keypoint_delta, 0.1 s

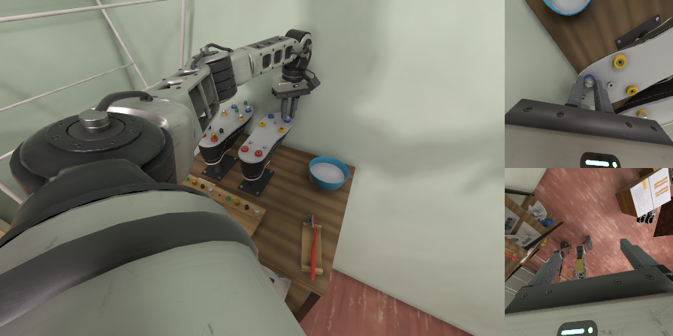R 431 267 -131, 0 100 0, 53 0 -85, 110. L 118 352 618, 0 100 0, -95 0 -32, 20. Base. Head 58 44. Camera 530, 0 70 72, 100 0 0

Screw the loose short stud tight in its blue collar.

R500500500 L500500500494500497507500502 B500500500
